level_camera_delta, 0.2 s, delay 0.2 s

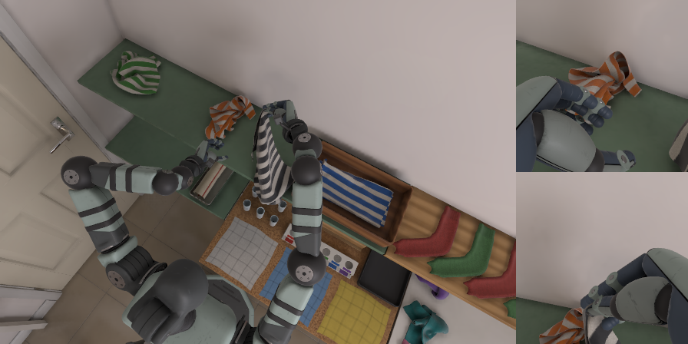R 64 676 512, -75 49 45, 51 -1 86, 0, tips 10 40 104, 18 39 104, 3 44 108, -11 38 102. L -67 881 485, 77 58 28, 33 0 -94, 37, tips 13 -15 105, 17 -64 106, 4 -65 105, -11 -65 102. Base. Camera 1431, 5 91 42, 100 -6 0

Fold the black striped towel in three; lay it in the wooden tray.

R501500499500500500500t508531483i497482490m502486492 L532512485500469500501t500500500m500500500 B500500500
